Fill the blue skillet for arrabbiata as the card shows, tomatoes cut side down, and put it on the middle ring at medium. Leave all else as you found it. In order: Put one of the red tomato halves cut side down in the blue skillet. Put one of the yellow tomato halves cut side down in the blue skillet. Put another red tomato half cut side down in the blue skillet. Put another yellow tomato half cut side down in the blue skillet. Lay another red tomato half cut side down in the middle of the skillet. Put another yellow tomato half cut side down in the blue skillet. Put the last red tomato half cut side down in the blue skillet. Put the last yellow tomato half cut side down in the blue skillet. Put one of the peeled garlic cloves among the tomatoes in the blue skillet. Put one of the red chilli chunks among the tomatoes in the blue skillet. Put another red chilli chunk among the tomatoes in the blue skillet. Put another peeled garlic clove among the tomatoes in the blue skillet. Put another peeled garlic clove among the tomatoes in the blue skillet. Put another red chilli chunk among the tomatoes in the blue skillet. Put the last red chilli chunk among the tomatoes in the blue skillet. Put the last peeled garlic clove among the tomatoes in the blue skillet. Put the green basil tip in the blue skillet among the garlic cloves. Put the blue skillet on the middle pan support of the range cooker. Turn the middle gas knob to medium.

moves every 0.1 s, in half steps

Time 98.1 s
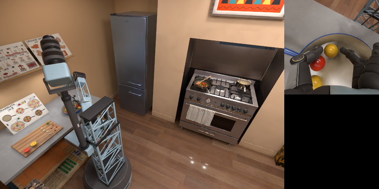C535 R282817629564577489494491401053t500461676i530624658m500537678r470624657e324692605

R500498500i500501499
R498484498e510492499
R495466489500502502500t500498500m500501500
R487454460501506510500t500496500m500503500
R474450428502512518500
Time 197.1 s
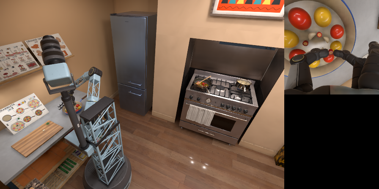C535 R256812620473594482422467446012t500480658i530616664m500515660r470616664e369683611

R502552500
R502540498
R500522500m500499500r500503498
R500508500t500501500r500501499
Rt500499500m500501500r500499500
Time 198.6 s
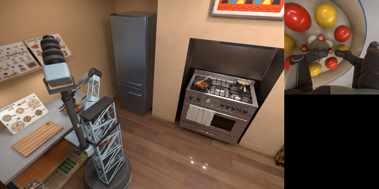C535 R256820620473594482422467446018t500478658i530619662m500519661r470619662e367687613

Ri500505496
Ri500502498
R500498500
R498484498500504500500i500499500
R495468491500510500500t500499500i500502498m500502499r500503497
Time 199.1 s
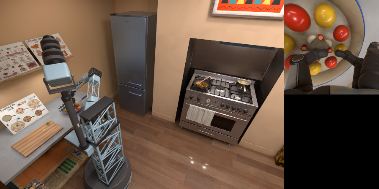C535 R256818619472594482421467448018t500478658i530617663m500519661r470619662e367686612

R485460476500528500500t500496500i500503497m500504499r500505496
R473460460500548498500i500507494e457418442
R467464454500558498500m500503500e436408428
R471476456500554498500i500507494r500505496e428416425
R475486461500550498500e423430424
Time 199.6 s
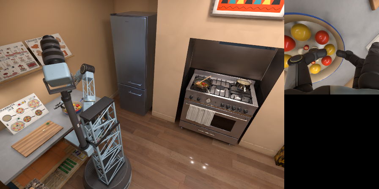C535 R250810611469595493407468481025t500475658i530621660m500523660r470622659e355667598

R475492461500548496500i500504496e421440422
R477490461500546496500e427448425
R480492465500542498500e439460436
R482494468500540498500i500504496e445468441
R482496468500538498500i500503497e441472436
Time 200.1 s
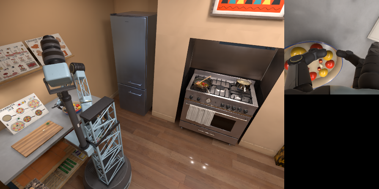C535 R244808602471595505407470521026t500474658i530621660m500523660r470625657e338654580

R482496466500538498500e438472430
R482494468500538498500e438474428
R482494470500538498500e440478426
R482496468500538498500i500503497e444482429
R482496466500538498500
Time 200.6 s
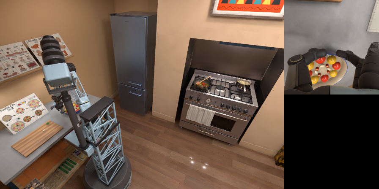C535 R239807593475596514419472552026t500474658i530620661m500523660r470625657e323648562

R484496466500540496500
R484496466500540496500i500503497
R482496464498542498500
R483496460498546500500i500503497
R481496457498550498500i500503497
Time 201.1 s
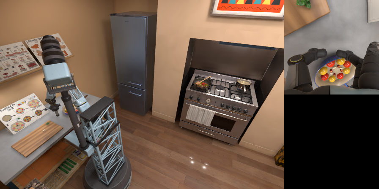C535 R235806583485597521448475582026t500474658i530618663m500523660r470625657e311646546

R479496455498550498500i500503497
R480498451498556498500i500503497
R479498443498566498500i500504496
R474498432498574498500e457514440
R473498424496582500500i500506495
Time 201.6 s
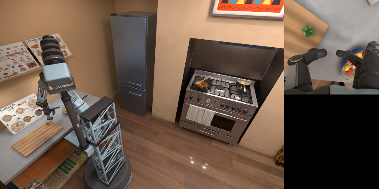C535 R229805568500597523502477597026t500474658i530615665m500523660r470625657e300648529

R474498418496592500500
R475498410496598500500
R475500406496600502500i500505496
R479500407496602503500i500505496
R483502405496604503500i500505496e477514455
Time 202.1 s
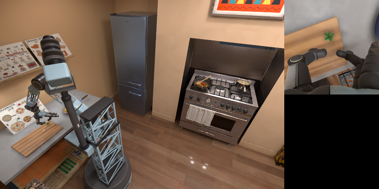C535 R223805544514598511579482558026t500474658i530621660m500523660r470625657e290653514

R483504403496600503500i500504496e483510458
R487506410498592504500i500503497e487508458
R493508429498572502500e491508457
R496508453498548502500e493508457
R499506478498524502500e496506469
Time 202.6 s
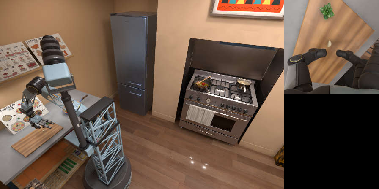C535 R221807525515599499599485498026t500474658i530624657m500523660r470625657e287655501

Re497502488
R500500500500500500500
R500500502500500500500
hold
hold
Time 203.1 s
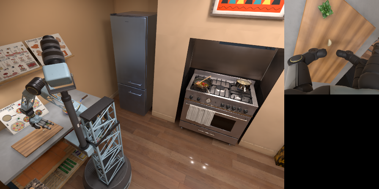C535 R221807524515599499599485496026t500474658i530624657m500523660r470625657e287656499

hold
hold
R501512506e493508495
R501528512500498500500e481518488
R501546512e473526491
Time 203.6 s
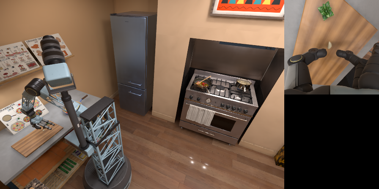C535 R221810526515599499599485497026t500474658i530624657m500523660r470625657e285657498

R501552508
R502540504
R500524502
hold
hold
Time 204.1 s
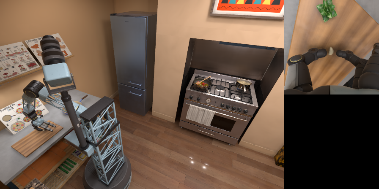C535 R221819527515599499599485497026t500474658i530624657m500523660r470625657e280662499

R500500500
Rt500503500m500497500
Rt500505500m500495500
hold
Rt500504500m500495500
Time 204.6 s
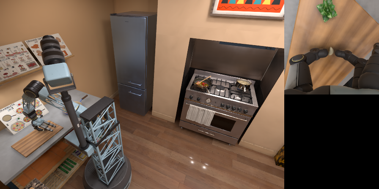C535 R221819527515599499599485497018t500478658i530624657m500519660r470625657e280662498

Rt500503500m500495500
Rt500503500m500495500
Rt500503500m500495500
Rt500504500m500495500
Rt500504500m500495500
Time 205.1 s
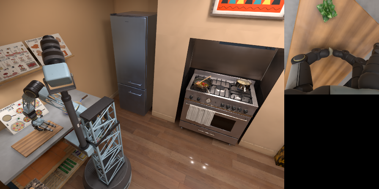C535 R221819527515599499599485497007t500482658i530624657m500512660r470625657e280662499

Rt500504500m500495500
Rt500500499i500499501m500498498r500498502
Ri500495504r500496503
Ri500494505r500496504
Ri500494505m500498499r500496503
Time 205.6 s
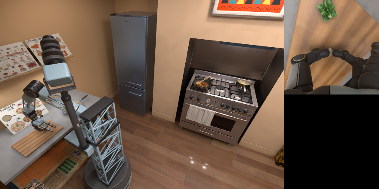C535 R221819527515599499599485497007t500482658i530620661m500512659r470621660e280662499

Ri500496504r500495504
hold
hold
R500498500t500502499i500501499r500498501
R502494502
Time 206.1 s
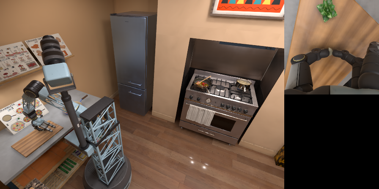C535 R221818527515599499599485497007t500482658i530617664m500512660r470616664e280662498

R505484509500496500500
R512478522500492500500
R522474551500484498500
R535476579500476496500
R545480598501470494500
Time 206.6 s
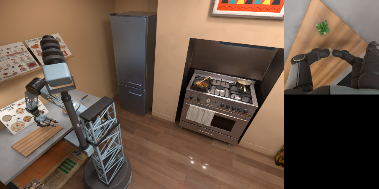C535 R226813539517599502598483511007t500482658i530616665m500512660r470616664e284658503

R550484605501468494500
R549486609501466494500
R549488609503466494500
R551492609503466494500e518490553
R552492607503466494500
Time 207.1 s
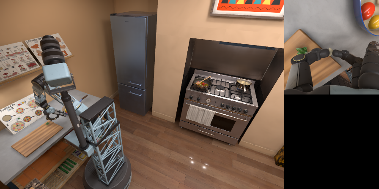C535 R240810568520598508589478540007t500482658i530616665m500512660r470616664e288655517

R551492609502466496500
R549492609504466497500
R549494609505466495500
R549494609505466495500
R551496609504466497500
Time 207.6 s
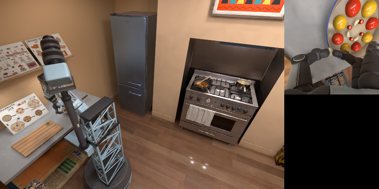C535 R253808597520597517571474565007t500482658i530616665m500512660r470616664e293654530

R552496607506464497500e526496551
R552496607506464497500e526496553
R550498607506466497500e526498553
R547500598504470498500e522502549
R542504586504474498500e521504545
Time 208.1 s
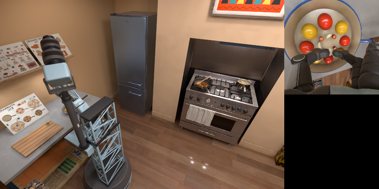C535 R265808624515595526548470583007t500482658i530616665m500512660r470616664e299654544

R529504562504480498500
R518504538504488500500
R506502515502494500500
R502500504
R500500500
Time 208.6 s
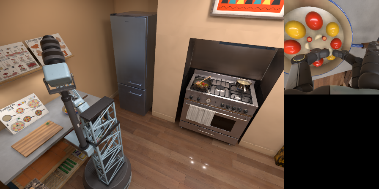C535 R269808631513595529540468586007t500482658i530616665m500512660r470616664e302654550

hold
hold
R500514500500506500500
R500532498500512500500
R498548498500510500500
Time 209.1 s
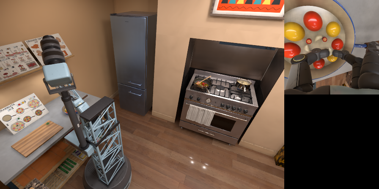C535 R269813631515595528545468583007t500482658i530616665m500512660r470616664e299657550

R498552500502506500500
R500540500
R500526500500502500500t500501500i500503498
Ri500501499m500499500
R500502500t500499500i500499500m500501500
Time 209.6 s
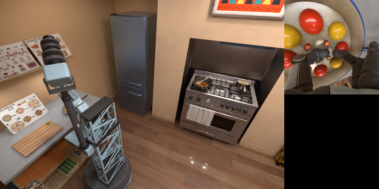C535 R269820631516595528547468582007t500482658i530617664m500512660r470616664e294662552

Ri500499501
Rt500498500i500498502m500502500
Rt500496500i500503497m500506500r500504497
Rt500497500i500506495r500506496
hold
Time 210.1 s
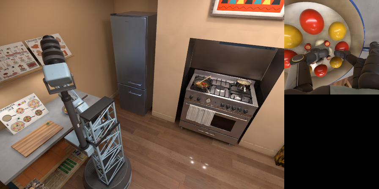C535 R269820631516595528547468582015t500479658i530620661m500517660r470621660e294662552

Ri500504497
Rt500499500
hold
hold
R498486498
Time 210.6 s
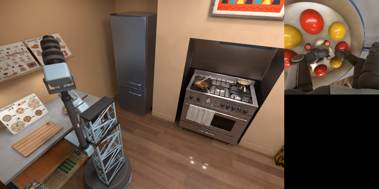C535 R269820631516595528547468582017t500478657i530622660m500518660r470622660e294662552

R495470491500502500500t500497501m500502500r500500499
R482454470498508502500t500494500i500502498m500506500r500502498
R466448446496514503500t500492500m500509500
R451456424496520503500t500489501i500502498m500511500r500503498
R443470408494524503500t500490500i500504496m500510500e496484453
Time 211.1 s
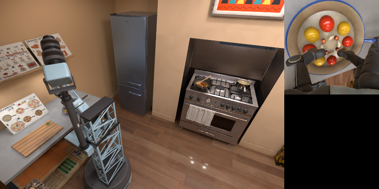C535 R261809618516596524557471577036t500469658i530621660m500528660r470624657e297656544

R439482402494526503500t500493500e491490457
R439486404493526505500
R439488402493526505500i500505496
R439492402491526505500
R439494402493526505500i500503497
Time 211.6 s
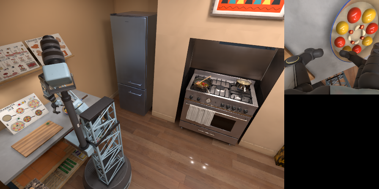C535 R245806592516598514575478563046t500464658i530625657m500533660r470624657e294654531

R439494402493526505500
R440496400493526507500
R439498402495526507500
R441500402495526507500e488504464
R441502402495524507500e488506468
